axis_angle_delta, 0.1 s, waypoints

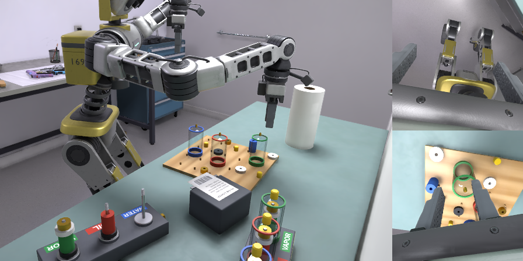R 542 -288 150, -1 0 -100, -16 -99 0, 40. L 255 115 287, 0 0 -100, 0 -100 0, 110. Base. Camera 311 -1145 476, 2 92 -39, 100 0 5

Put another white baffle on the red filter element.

right position: 2.9 2.8 -2.9; rotation: -0.03 -0.83 0.56 0.6
left position: 0.0 0.0 0.0; rotation: -0.63 0.78 0.02 0.1
base: 0.0 0.0 0.0
